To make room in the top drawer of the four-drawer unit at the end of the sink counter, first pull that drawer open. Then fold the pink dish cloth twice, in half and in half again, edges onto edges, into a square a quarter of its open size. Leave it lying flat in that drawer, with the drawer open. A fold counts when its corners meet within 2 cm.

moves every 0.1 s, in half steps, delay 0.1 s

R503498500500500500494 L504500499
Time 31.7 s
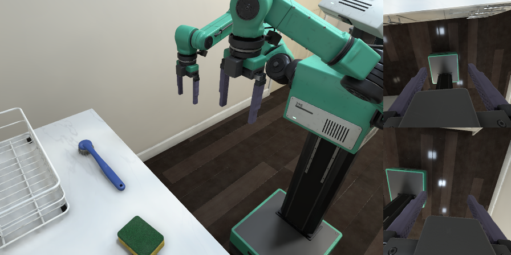C538 R498633465500600500438500578080e560567506 L527589375500600500438500578080e593562368

R489508488497492503500
R468522470491482505488
R450532456488474508500
R441538448488468511493
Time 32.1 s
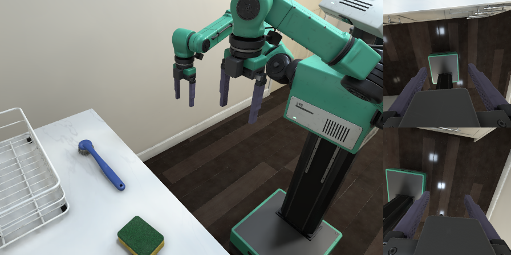C538 R493636460498600496431502573068e557569506 L527589375500600500438500578080e593562368

R438540445487466512500
R438540445487466512495 L506498500
R442538450488468513500
R446534454488468516496
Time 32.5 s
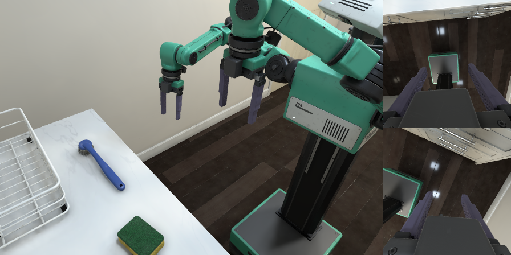C538 R480645449494599486416502553056e544581504 L526589375500600500438500578080e593562368

R450530459489466518500
R455526465489466518497
R461524468489468518500
R463522471489468521497
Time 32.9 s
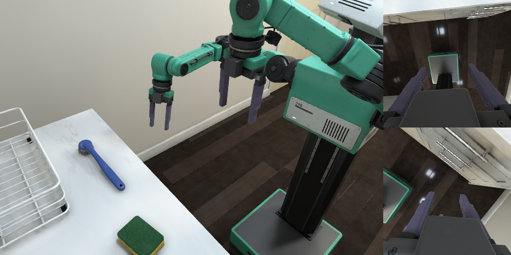C538 R470652441488596476405496532049e537597501 L526589375500600500438500578080e593562368

R467520475489468521500
R472518477490470519500
R474516480492470521500
R476514482493470522496
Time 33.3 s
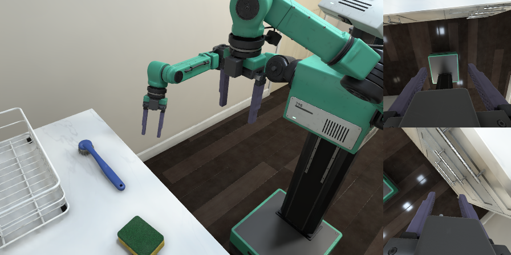C538 R462657436482592465402485510046e535606499 L527588375500600500438500578080e593562368

R477514486493470522500
R480512486493472522500
R481510488492472524500
R482510489493472525500
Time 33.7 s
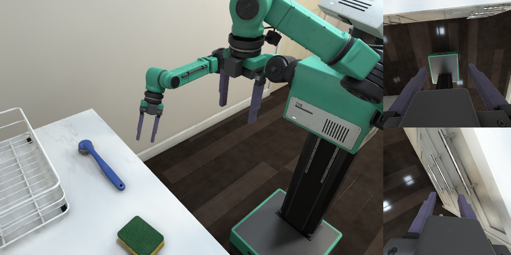C538 R457660433477586456406469489042e535609498 L526589375500600500438500578080e593562368

R482510489494472527500
R484510488496472525496
R484510488496474525500
R482510489494474527495
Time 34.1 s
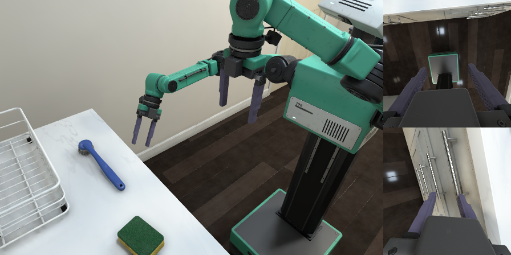C538 R453663430472580446417452472041e536612498 L527589375500600500438500578080e593562368

R482514486496474528500
R480516483496476528500
R475526474497478527500
R470538463497480527500
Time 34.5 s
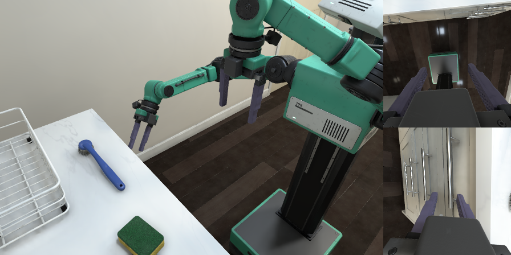C538 R448667427468572438434436460037e536617496 L527588375500600500438500578080e593562368

R470544454498486518500
R476542455500496508500
R486528467
R495510486
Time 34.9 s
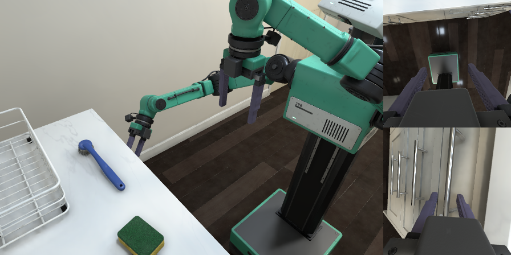C538 R442676418466567434445429456037e533627484 L526589375500600500438500578080e593562368

R501498499
R504498502500500500463
R504498502
hold
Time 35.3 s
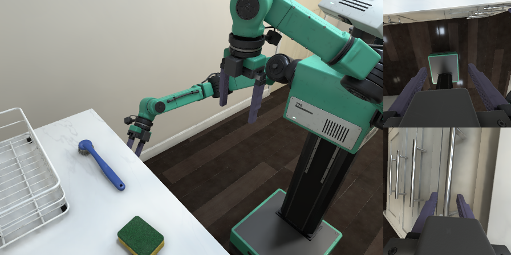C538 R441677417466567434445429456026e532628482 L527588375500600500438500578080e593562368

hold
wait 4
R506496500
hold
hold
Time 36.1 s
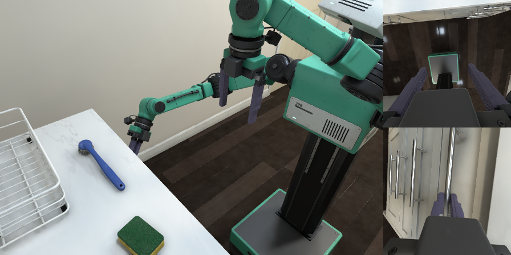C538 R441677417466567434445429456012e532628482 L526589375500600500438500578080e593562368

hold
R529496520
R553496538499498499500
R572496554
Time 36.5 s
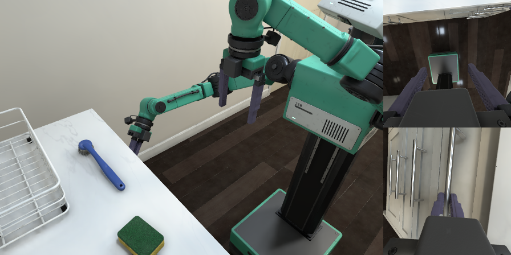C538 R442677418465567434445428457012e533628485 L526589374500600500438500578080e594562368

R579496558499496496500
R571496552
R557496540497496497500
R551496533e539498532
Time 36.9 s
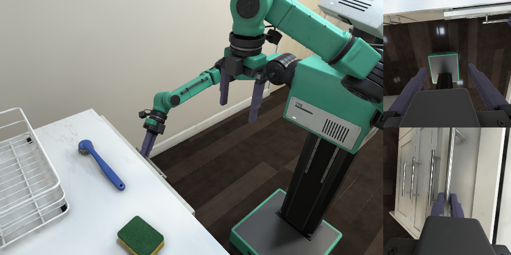C538 R456677429467566432445428457012e541618501 L527588376500600500438500578080e594561368

R551496533e551526527
R564496542497496497500
R579496556
R590496565497496497500
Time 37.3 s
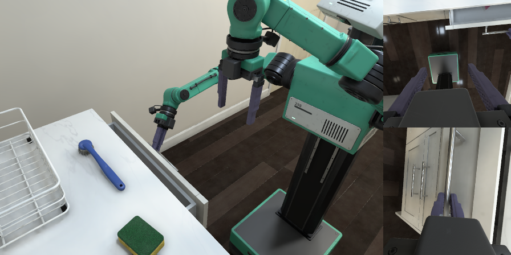C538 R466677437469566431445429456012e553621508 L526589375501600500438500578080e593562369

R590496565497496497500
R587496562496494498500e592540498
R586496560496494498500e592548483
R586498560496496498500e587546474
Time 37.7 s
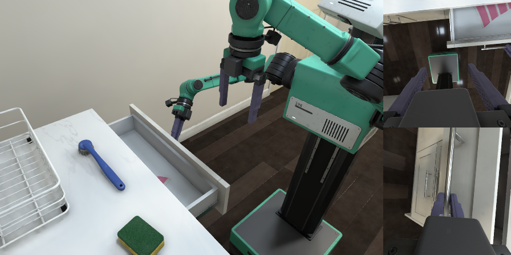C538 R485677451472565429445429456012e574629511 L526588375500600500438500578080e593562368

R587498562496496498500e578536471
R588498563496494498500e570530467
R588498563496494498500e561520470
R588498563496496498500e556516469
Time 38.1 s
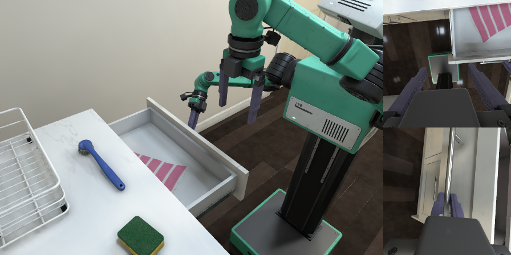C538 R502676465475563427446428457012e592637505 L526589375500600500438500578080e593562369

R588498563497496497500e548512470
R588498563497494497500e539510471
R588498563496494496500e535500479
R583498557496496498500
